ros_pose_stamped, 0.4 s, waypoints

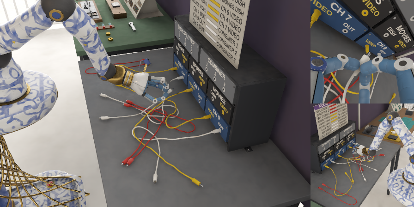R 648 -152 941, 87 -36 -34, -25 -91 32, 5, tips 0 -13 133, 5 3 127, -7 9 133. Base. Camera 318 -1071 1628, 23 76 -60, 96 -29 -1
pose: {position: {x: 0.6483, y: -0.1523, z: 0.9410}, orientation: {x: 0.818, y: -0.016, z: 0.537, w: 0.206}}
gripper: {position: 0.0045}
thumb: {thumb_x: 0.0000, thumb_y: -0.0132, thumb_z: 0.1331}
index: {index_x: 0.0054, index_y: 0.0025, index_z: 0.1269}
middle: {middle_x: -0.0072, middle_y: 0.0092, middle_z: 0.1334}
base: {forward: 0.0000, left: 0.0000, turn_left: 0.000}

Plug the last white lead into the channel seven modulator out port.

pose: {position: {x: 0.7041, y: -0.1521, z: 0.9005}, orientation: {x: 0.846, y: 0.185, z: 0.485, w: 0.119}}
gripper: {position: 0.0000}
thumb: {thumb_x: 0.0000, thumb_y: -0.0051, thumb_z: 0.1278}
index: {index_x: 0.0044, index_y: 0.0026, index_z: 0.1273}
middle: {middle_x: 0.0003, middle_y: -0.0023, middle_z: 0.1244}
